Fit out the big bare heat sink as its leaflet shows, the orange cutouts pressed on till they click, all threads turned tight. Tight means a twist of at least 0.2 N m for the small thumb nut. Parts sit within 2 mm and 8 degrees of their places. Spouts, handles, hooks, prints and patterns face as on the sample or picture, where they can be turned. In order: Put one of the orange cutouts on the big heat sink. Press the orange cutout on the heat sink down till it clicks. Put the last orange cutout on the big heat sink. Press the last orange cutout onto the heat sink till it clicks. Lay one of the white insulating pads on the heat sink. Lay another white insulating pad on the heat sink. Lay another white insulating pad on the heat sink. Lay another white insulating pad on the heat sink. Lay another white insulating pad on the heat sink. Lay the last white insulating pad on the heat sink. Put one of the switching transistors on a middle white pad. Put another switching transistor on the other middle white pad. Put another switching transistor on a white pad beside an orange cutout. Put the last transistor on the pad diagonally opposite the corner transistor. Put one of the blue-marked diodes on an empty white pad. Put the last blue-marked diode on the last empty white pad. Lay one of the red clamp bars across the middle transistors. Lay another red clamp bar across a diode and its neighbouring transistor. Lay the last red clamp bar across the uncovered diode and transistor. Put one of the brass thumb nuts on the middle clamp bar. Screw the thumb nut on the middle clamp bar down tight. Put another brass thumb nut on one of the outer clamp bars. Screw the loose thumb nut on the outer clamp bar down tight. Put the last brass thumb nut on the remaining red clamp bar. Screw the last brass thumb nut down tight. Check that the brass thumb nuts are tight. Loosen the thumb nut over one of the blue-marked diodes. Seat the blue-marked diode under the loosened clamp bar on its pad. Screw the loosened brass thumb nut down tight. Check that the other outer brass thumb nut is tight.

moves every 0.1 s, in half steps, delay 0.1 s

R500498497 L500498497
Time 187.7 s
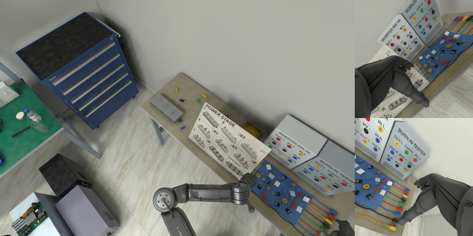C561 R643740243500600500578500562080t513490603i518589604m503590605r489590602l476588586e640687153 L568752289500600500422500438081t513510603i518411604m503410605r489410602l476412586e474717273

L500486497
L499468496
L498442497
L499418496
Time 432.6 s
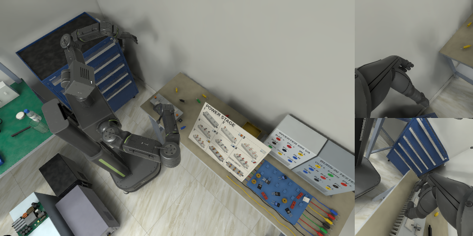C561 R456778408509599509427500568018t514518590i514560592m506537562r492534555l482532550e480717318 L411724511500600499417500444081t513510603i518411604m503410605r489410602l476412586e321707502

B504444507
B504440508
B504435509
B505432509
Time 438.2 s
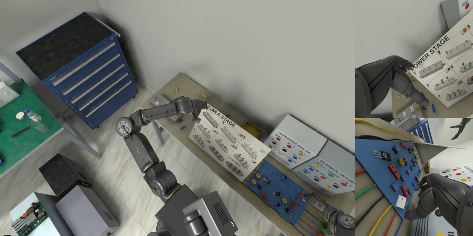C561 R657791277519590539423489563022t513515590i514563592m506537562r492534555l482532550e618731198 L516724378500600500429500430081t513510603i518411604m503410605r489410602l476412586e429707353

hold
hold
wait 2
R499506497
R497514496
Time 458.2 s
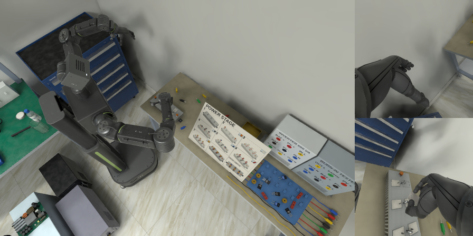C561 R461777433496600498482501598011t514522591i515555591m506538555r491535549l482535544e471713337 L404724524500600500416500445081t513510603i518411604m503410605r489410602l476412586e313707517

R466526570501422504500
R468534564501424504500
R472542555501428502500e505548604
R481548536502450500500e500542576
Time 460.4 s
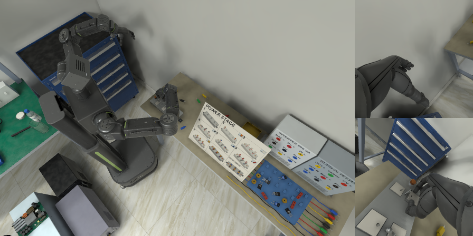C561 R454791448496600496428500570011t514522591i515555591m506538555r491535549l482535544e475727364 L404724524500600499416500445081t513510603i518411604m503410605r489410602l476412586e313707517

R499512498t499503499i501494498r500501499
R499510498500498500500
hold
Ri500496498
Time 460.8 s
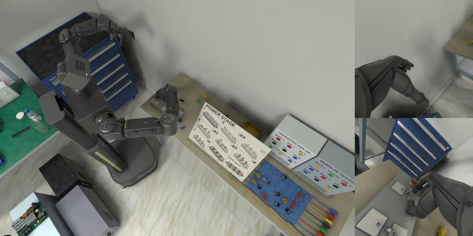C561 R454792448496600496428500569011t514522591i515554591m506538555r491535548l482535544e475728365 L404724524500600500416500445081t513510603i518411604m503410605r489410602l476412586e313707517

Rt500501499i500499499
Rt500499500i500501500
Ri500502500
Rt500497500i500502500
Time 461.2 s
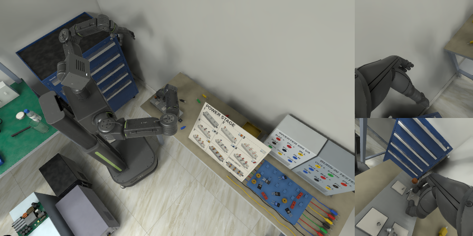C561 R454793448496600496427500569011t514522591i515554591m506538555r491536548l482535544e475728365 L404724524500600499416500445081t513510603i518411604m503410605r489410602l476412586e313707517

Rt500497500i500503500
Rt500495500i500504500
Rt500497500
R500498498
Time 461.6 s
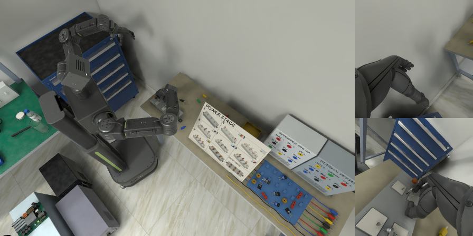C561 R454793448496600496427500569015t514519591i515557591m506538555r491536548l482535544e475729365 L404724524500600499416500445081t513510603i518411604m503410605r489410602l476412586e313707517

R500494498
R500486498r500500501
R499470498t500501500m500499504r500500503l500498502
R499454498i499500500m500499506r500500503l501498503
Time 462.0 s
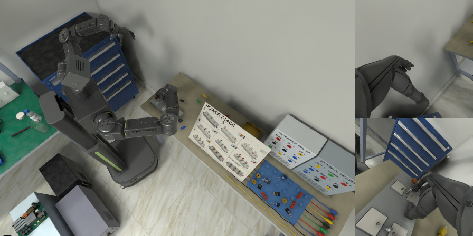C561 R454792448496600496427500569019t514517591i515560591m506538555r491536548l482535544e475728365 L404724524500600499416500445081t513510603i518411604m503410605r489410602l476412586e313707517

R497442497m500499506r500500503l500499504e501468494 Le500498500
R493438494t500501500r500500503l500500503e502466490
R482446487r500500502e501470488
R472458479m500500501r500500502l500500501e500476482
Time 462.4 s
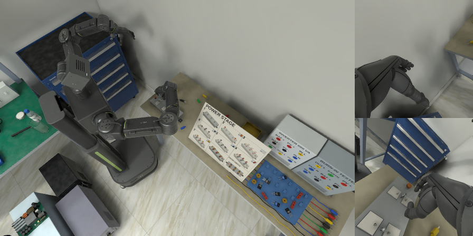C561 R453784448496600496427500569017t514518591i514560591m506536561r491535552l482533548e475724364 L404724524500600499416500445081t513510603i518411604m503410605r489410602l476412586e313707517

R458474471l501500501e500478475
R444488461l501500501
R429494452r500499501l500500501
R423496446l500500501
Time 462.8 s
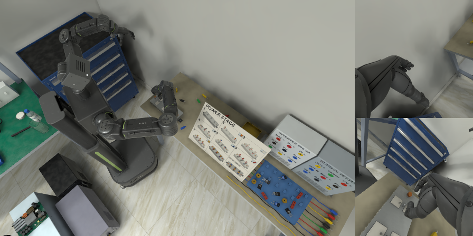C561 R449778445496600496427500569017t514518591i514560591m506536562r491535554l482533549e475720360 L404724524500600499416499445081t513510603i518411604m503410605r489410602l476412586e313707517

R426498449
R438500458r500499501e499488479
R459500473
hold
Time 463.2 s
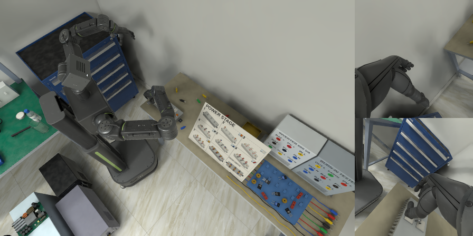C561 R435778436496600496427500569017t514519591i514560591m506536562r491534555l482533550e475718354 L404724524500600499416500445081t513510603i518411604m503410605r489410602l476412586e313707517

hold
hold
hold
hold
B500497500
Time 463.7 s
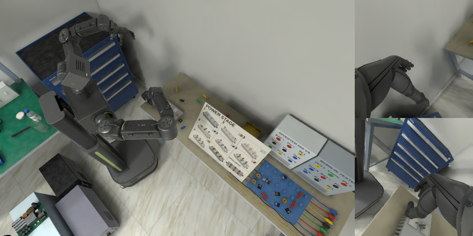C561 R433778435496600496427500569017t514519591i514560591m506536562r492534556l482533550e475717354 L404724524500600499416500445081t513510603i518411604m503410605r489410602l476412586e313707517

B501492501
B501485503
B501479504
B501473504
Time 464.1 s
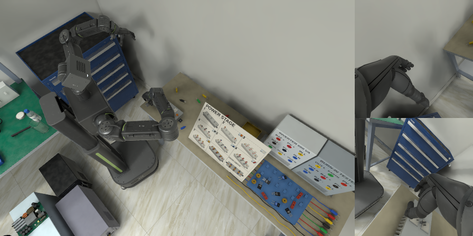C561 R435778432496600495427500568017t514519591i514560591m506536562r492534556l482533550e477717352 L405724522500600499417500445081t513510603i518411604m503410605r489410602l476412586e315707515

B502467505
B503461506
B503456507
R501500496 B504451507
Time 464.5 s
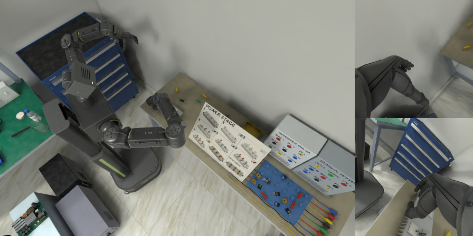C561 R443778422496600495426500567017t514519591i514560591m506536562r492534556l482533550e485717343 L412724511500600499417500444081t513510603i518411604m503410605r489410602l476412586e321706504

B504446508
B504441509
B504438510
B505434511
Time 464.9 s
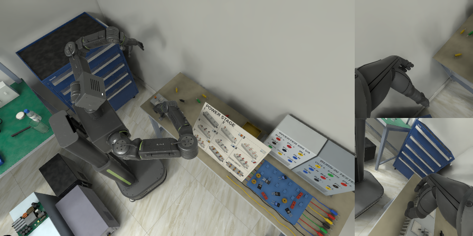C561 R456778406496600495424500565017t514519591i514560591m506536562r492534556l482533550e499717329 L423724494500600499419500442081t513510603i518411604m503410605r489410602l476412586e331706486

B505431511
B505428511
B505426511
B506423512
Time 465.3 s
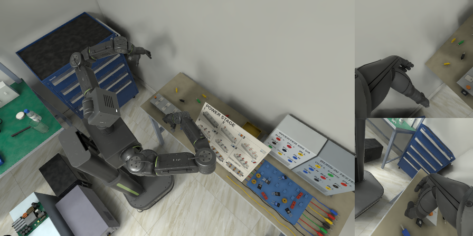C561 R473778386496600495422500563017t514519591i514560591m506536562r492534556l482533550e518717311 L437724474500600499421500439081t513510603i518411604m503410605r489410602l476412586e345707463

B506422512
B506422513
B505422512
B505421512
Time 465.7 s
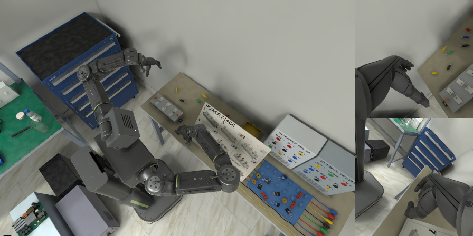C561 R492778365496600495420500560017t514519591i514560591m506536562r492534556l482533550e540717292 L454724451500600500423500436081t513510603i518411604m503410605r489410602l476412586e362707438

B506422512
B506423512
B506425512
B505427512
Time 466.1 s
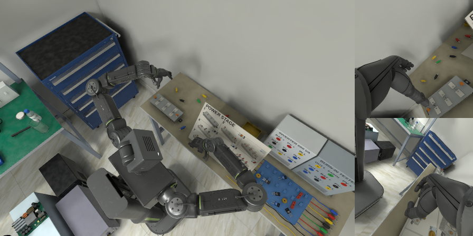C561 R510778347496600495418500558017t514519591i514560591m506536562r492534556l482533550e563717273 L469724432500600500425500434081t513510603i518411604m503410605r489410602l476412586e380707413

B505430511
B504433510
B504437510
B504441510
